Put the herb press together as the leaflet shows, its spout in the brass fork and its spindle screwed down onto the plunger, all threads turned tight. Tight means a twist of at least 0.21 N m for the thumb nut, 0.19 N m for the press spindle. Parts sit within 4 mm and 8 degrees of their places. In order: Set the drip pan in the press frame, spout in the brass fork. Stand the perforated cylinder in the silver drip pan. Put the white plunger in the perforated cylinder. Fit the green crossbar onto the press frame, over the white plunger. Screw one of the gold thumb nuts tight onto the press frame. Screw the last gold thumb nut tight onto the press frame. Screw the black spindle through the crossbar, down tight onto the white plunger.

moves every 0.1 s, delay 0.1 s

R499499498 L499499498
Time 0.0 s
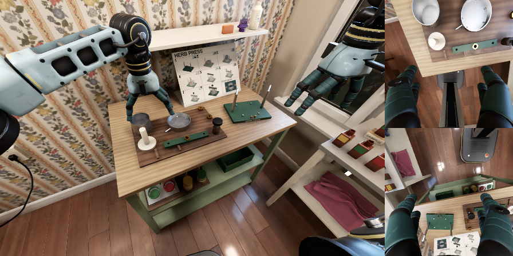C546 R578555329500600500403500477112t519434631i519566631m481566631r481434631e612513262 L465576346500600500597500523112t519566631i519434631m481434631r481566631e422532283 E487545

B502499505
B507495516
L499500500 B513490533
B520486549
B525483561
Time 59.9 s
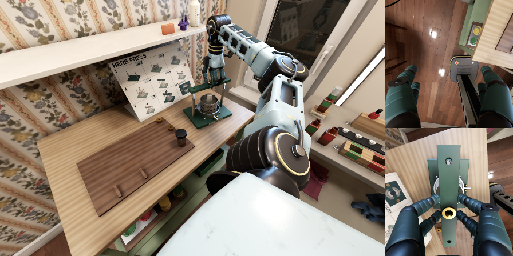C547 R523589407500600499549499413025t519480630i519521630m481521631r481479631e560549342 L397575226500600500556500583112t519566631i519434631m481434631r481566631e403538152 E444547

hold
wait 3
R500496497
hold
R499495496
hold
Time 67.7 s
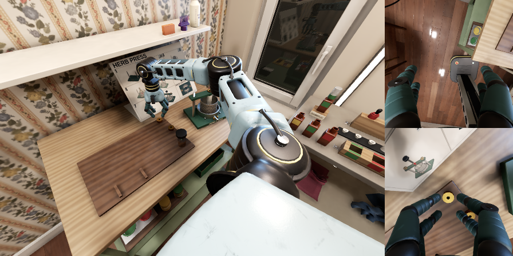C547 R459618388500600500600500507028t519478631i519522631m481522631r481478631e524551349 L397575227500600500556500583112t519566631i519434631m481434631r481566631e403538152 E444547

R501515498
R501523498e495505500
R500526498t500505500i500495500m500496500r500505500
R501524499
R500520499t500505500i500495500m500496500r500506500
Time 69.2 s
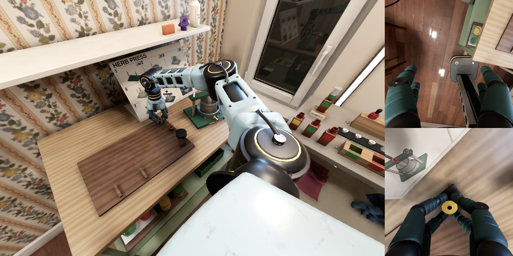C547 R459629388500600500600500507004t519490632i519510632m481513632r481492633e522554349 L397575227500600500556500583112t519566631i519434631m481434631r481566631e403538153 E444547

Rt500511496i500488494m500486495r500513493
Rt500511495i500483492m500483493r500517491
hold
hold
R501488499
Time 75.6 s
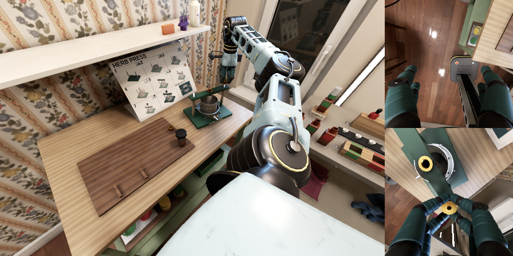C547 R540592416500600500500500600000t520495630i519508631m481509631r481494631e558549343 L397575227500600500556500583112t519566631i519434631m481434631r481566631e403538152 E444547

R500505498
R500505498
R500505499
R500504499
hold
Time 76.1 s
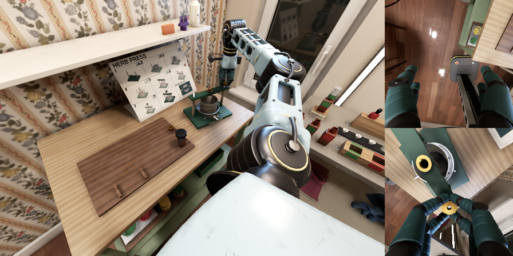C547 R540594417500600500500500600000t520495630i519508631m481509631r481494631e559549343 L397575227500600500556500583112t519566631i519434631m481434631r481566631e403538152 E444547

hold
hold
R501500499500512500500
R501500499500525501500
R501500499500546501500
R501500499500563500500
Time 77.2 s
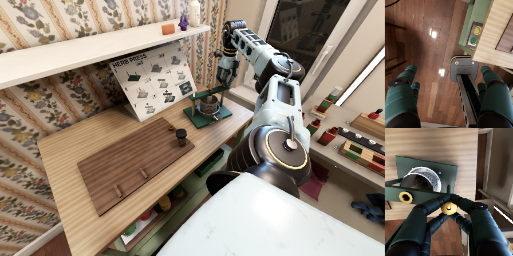C547 R540594417500600500585500553000t520497629i519506630m481508630r481495631e559550343 L397575227500600500556500583112t519566631i519434631m481434631r481566631e403538153 E444547

R501499498500584500500
R501499498500584500500
R501499498500584500500
R500499498500583500500
R501499498500583500500
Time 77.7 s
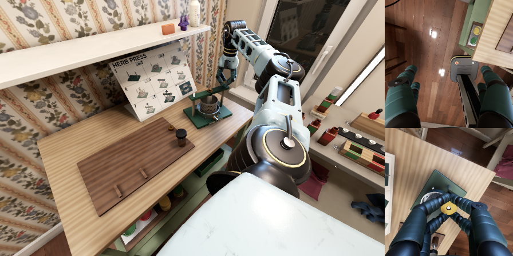C547 R540594417500600500586500449000t520497629i519506630m481508630r481494631e558550343 L397575227500600500556500583112t519566631i519434631m481434631r481566631e403538152 E444547

R501499499500583500500
R501499499500583500500
R501498499500584499500
R501498498500584499500
R501498498500584500500
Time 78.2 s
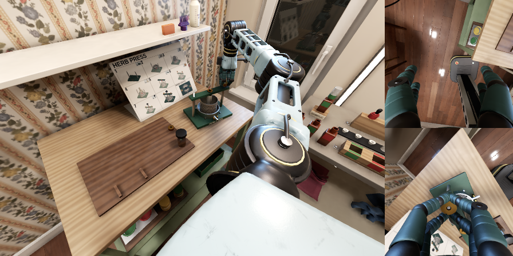C547 R540594417499600500494500400000t520497629i519506630m481508630r481495631e559550343 L397575227500600500556500583112t519566631i519434631m481434631r481566631e403538152 E444547

R501498498500583500500
R501498498500583500500
R501498498500583500500
R501497498500584500500
R501497498500584500500
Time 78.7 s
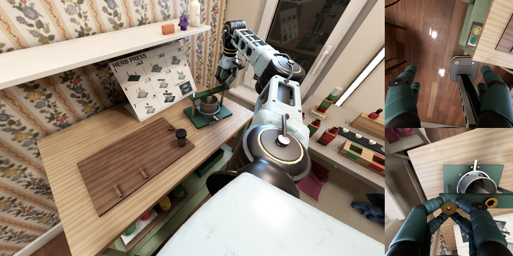C547 R540594417500600500408500460000t520497629i519506630m481508630r481495631e559550343 L397575227500600500556500583112t519566631i519434631m481434631r481566631e403538152 E444547

R501497498500584501500
R501497498500581500500r500514493
R501497498500571500500t499501499i500493496m500492496r500508496
R501497498500558500500t499493501i500503499m500501499r500497499
R501497498500538500500t499487501i500510500m500508500r500489500
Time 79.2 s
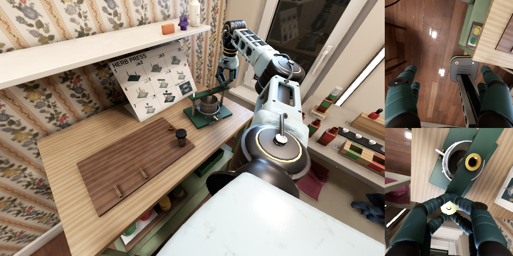C547 R540594416500600500421500562000t520497629i519506631m481508630r481495631e559550343 L397575226500600500556500583112t519566631i519434631m481434631r481566631e403538152 E444547

Rt499486501i500511500m500509500r500488500
Rt499487502i500511501m500509501r500488501
Rt499495501i500508501m500505501
Rt500499500i500504500m500501500r500498500
Rt500502500i500499500m500499500r500501500
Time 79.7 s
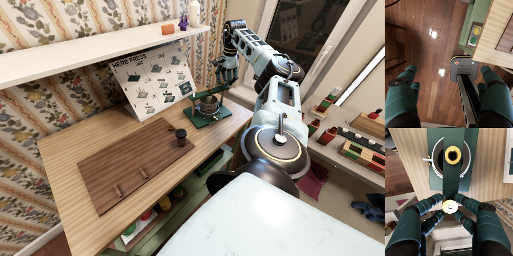C548 R540596415500600500446500584021t519481631i519518631m481518631r481482631e557553341 L396577226500600500557500582112t519566631i519434631m481434631r481566631e401541152 E444547

hold
hold
R500499498501477501500
R500499499500453501500
R500499499500432500500
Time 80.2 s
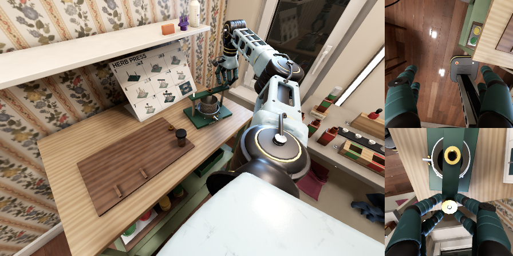C548 R540596415500600500443500582019t519483631i519518631m481517631r481483631e558553341 L396577226500600500557500582112t519566631i519434631m481434631r481566631e401541152 E444547

R500499499500423500500
R500499499501420500500
R500499498501419500500
R500499498501419500500
R500499498500419500500
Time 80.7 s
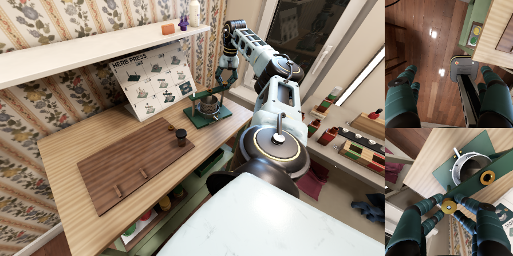C547 R540594417500600500401500490018t519483631i519517631m481517631r481483631e559550343 L397575227500600500556500583112t519566631i519434631m481434631r481566631e403538152 E444547

R500499499500419500500
R500498499500419500500
R500499499501419500500
R501499498501419500500
R501499498501418500500
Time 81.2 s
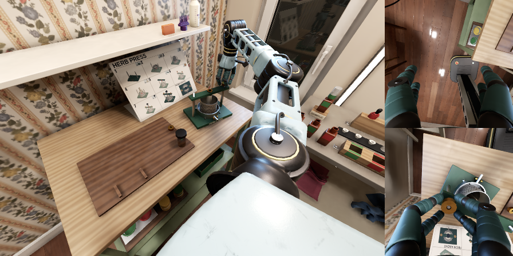C547 R540594417499600500461500408018t519483631i519517631m481517631r481483631e558551343 L397575227500600500556500583112t519566631i519434631m481434631r481566631e403538153 E444547

R501499498501418500500
R500499499501418499500
R500499499501419499500
R500499499500419500500
R500498498500419500500
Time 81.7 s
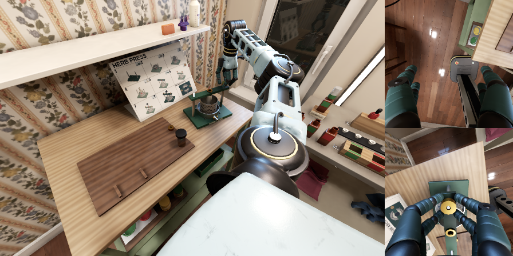C548 R540596415500600500554500416018t519483631i519517631m481517631r481483631e558553341 L396577226500600500557500582112t519566631i519434631m481434631r481566631e401541152 E444547

R500498498500419500500
R500499498500418500500
R500499499500418500500
R500499499500418500500
R500499499500419500500
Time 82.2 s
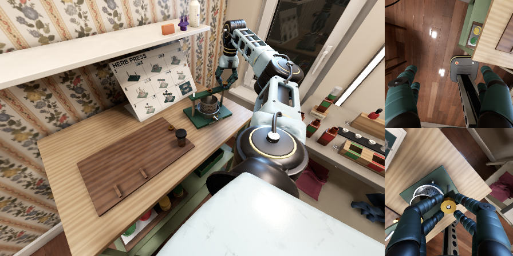C548 R540596415500600500600500507018t519483631i519517631m481517631r481483631e557553341 L396577226500600500557500582112t519566631i519434631m481434631r481566631e401541152 E444547

R501499498500419500500t500505500i500496500m500495500r500505500
R501499498500419500500
R501499498500421500500t500506500i500496500r500505500
R500499499500430500500t500506500i500495500m500495500r500505500
R500499499500443500500t500501500m500495500r500505500
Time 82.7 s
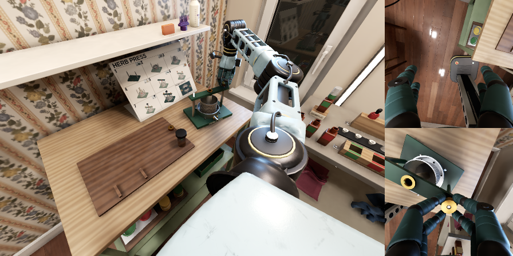C547 R540594417500600500541500591011t519487631i519514631m481513631r481487631e558551343 L397575227500600500556500583112t519566631i519434631m481434631r481566631e403538153 E444547

R500499499500462500500i500495500m500495500r500505500
R501499498i500499500m500495500r500500499
Ri500501500m500494500
Rt500503499i500496498m500496498r500505498
Rt500507497i500490496m500491495r500511496
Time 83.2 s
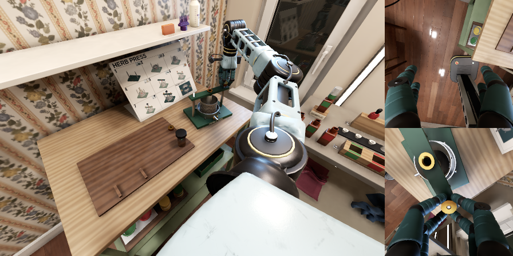C547 R540594417500600500491500600007t519489631i519512631m481509632r481489631e558551343 L397575227500600500556500583112t519566631i519434631m481434631r481566631e403538152 E444547

Rt500510496i500485494m500486493r500516494
Ri500485494m500486493r500516494
Rt499505498i500490496m500492496r500509496
R500498498500513501500t499505498i500489496m500491496r500510496
R500498498500535501500t499504498i500490496m500492496r500508496
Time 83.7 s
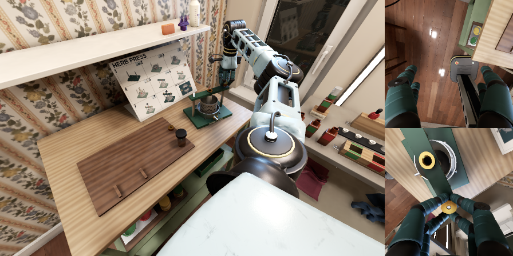C547 R540594417500600500490500600001t519493630i519510631m481507630r481493630e558551343 L397575227500600500556500583112t519566631i519434631m481434631r481566631e403538152 E444547

R500498498500558500500
R500498498500572500500
R500498498500578500500t499506497i500489495m500490495r500510495
R500498498500580500500t499507497i500487494m500489494r500511494
R500498498500581500500i500486494m500488494r500512494
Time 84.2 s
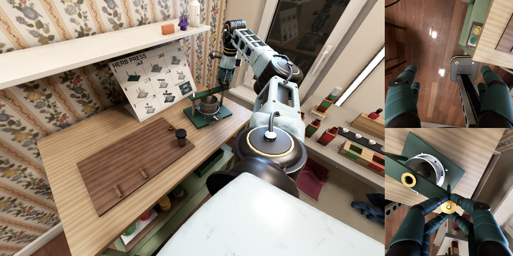C547 R540594416500600500563500578001t519492630i519510631m481507630r481494630e558551343 L397575227500600500556500583112t519566631i519434631m481434631r481566631e403538152 E444547

R500498498500582500500
R500498498500582500500m500488494r500512494
R500498499500582500500i500487494
R500498499500582500500
R500498499500582499500
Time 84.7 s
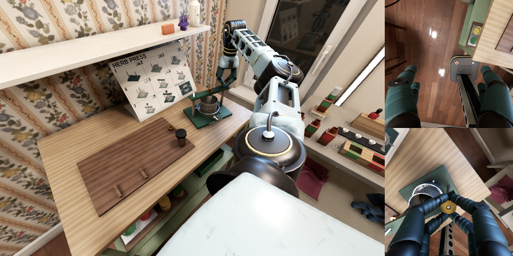C547 R540594416499600500598501481000t519492630i519509631m481506630r481494630e558551343 L397575226500600500556500583112t519566631i519434631m481434631r481566631e403538152 E444547

R500498499500581499500
R501498499500581500500
R501498499500581500500
R501498499500582500500
R501498499500582500500
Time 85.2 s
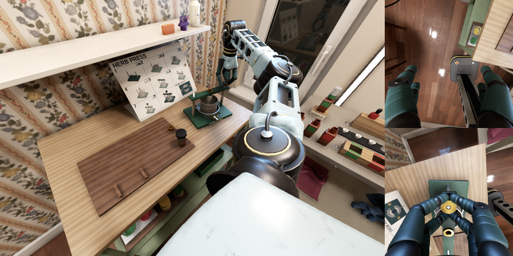C547 R540594417500600500531500405000t519492630i519509631m481506630r481494630e558551343 L397575227500600500556500583112t519566631i519434631m481434631r481566631e403538153 E444547

R501498499500582500500
R501498499500582500500
R501498498500582500500
R501498498500582500500
R501498498500582500500
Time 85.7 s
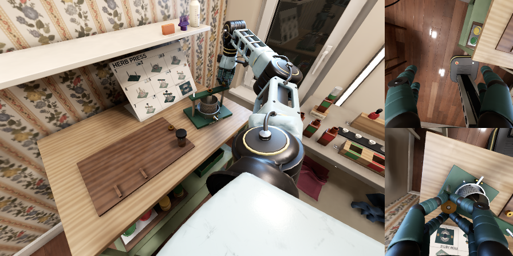C547 R540594417500600500439500421000t519492630i519509631m481506630r481494630e558552343 L397575227500600500556500583112t519566631i519434631m481434631r481566631e403538152 E444547

R501498498500581500500
R501498498500581500500
R501498498500581500500
R501498498500582500500
R501498498500576500500t499506497i500489495m500490495r500510495
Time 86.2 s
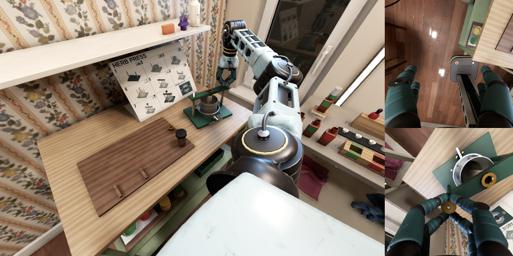C547 R540594417500600500404500527000t519492630i519509631m481506630r481494630e558552343 L397575227500600500556500583112t519566631i519434631m481434631r481566631e403538152 E444547

R501498498500565500500t499500499i500496497m500498498r500502498
R501498497500548500500t499493501i500505500m500507501r500492501
Rt499491501i500508500m500510501r500489501
R501498497500514500500t499491501i500508501m500511501r500488502
Rt500493501i500507501m500510501r500489501
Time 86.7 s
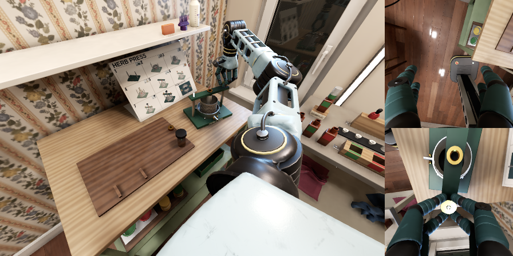C547 R540594416500600500443500582009t519487630i519512630m481511631r481490630e558552343 L397575226500600500556500583112t519566631i519434631m481434631r481566631e403538152 E444547

Rt500498500i500503500m500504500r500496500
Ri500501500m500501500r500499500
Rt500502500i500499500m500498500r500502500
R500499499501487500500t500501500
R500499499501464500500
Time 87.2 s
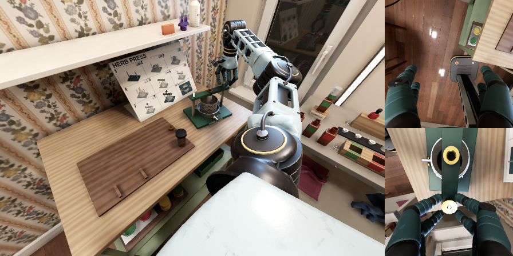C547 R540594417500600500447500585020t518482631i519518631m481518631r481482631e558552343 L397575227500600500556500583112t519566631i519434631m481434631r481566631e403538153 E444547

R500499498500442500500
R500499498500428500500
R500499498500422500500
R500499499500419500500
R500499499500419500500
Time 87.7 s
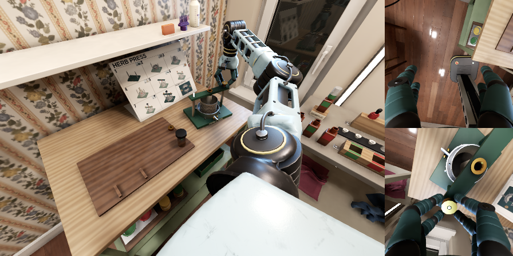C548 R540596415500600500406500534018t518483631i519517631m481517631r481483631e557554341 L396577226500600500557500582112t519566631i519434631m481434631r481566631e401541152 E444547

R500499499500418500500
R500499498500419500500
R501499498501418500500
R501499498501419500500
R501499498501418500500
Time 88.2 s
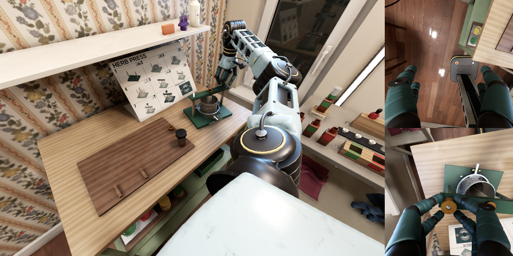C547 R540594417500600500426500433018t518483631i519517631m481517631r481483631e558552343 L397575227500600500556500583112t519566631i519434631m481434631r481566631e403538153 E444547

R500499498500418500500
R500499499500418500500
R500499499500419500500
R500498499501419500500
R500498499501419500500
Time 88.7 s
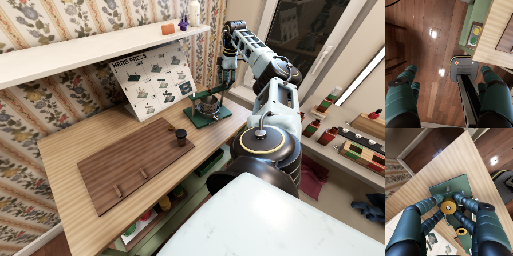C548 R540597415500600500524500403018t518483631i519517631m481517631r481483631e557554342 L396577226500600500557500582112t519566631i519434631m481434631r481566631e401541152 E444547

R500498498501418500500
R500499498500418500500
R500499498500418500500
R501499499500419500500
R501499499501419500500
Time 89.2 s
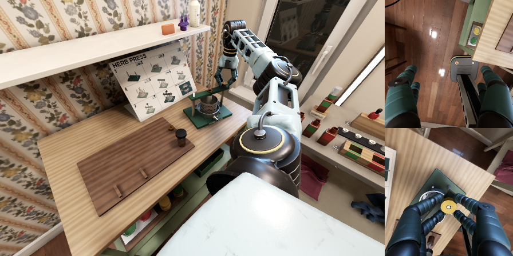C548 R540596415500600500599500486018t518483631i519517631m481517631r481483631e557554342 L396577226500600500557500582112t519566631i519434631m481434631r481566631e401541152 E444547

R501499499501419500500
R501499498501418500500
R500499498500418500500t500505500i500495500m500494500r500505500
R500499498500418500500
R500499499500425500500t500505500i500495500r500505500
